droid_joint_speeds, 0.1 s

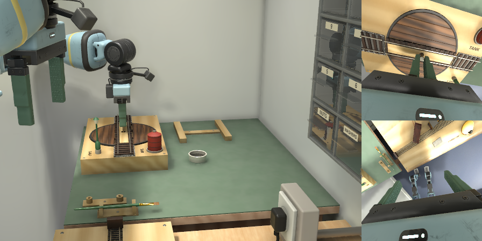R joints 135 25 -67 102 -69 115 -95, 422 -95 1119, 0 0 -100, 0 -100 0, 110. L joints 133 95 -102 111 89 -91 -149, 376 530 885, -1 1 -100, 26 -97 -1, 11. Torso joints 365. Base. Camera 721 -743 1316, -13 94 -31, 99 13 0

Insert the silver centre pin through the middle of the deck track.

[0.00, 0.00, 0.00, 0.00, 0.00, 0.00, 0.00, 0.00, -0.05, 0.00, -0.04, 0.00, -0.03, 0.09, 0.01, 0.92, 0.000, 0.000, 0.000, 0.00]
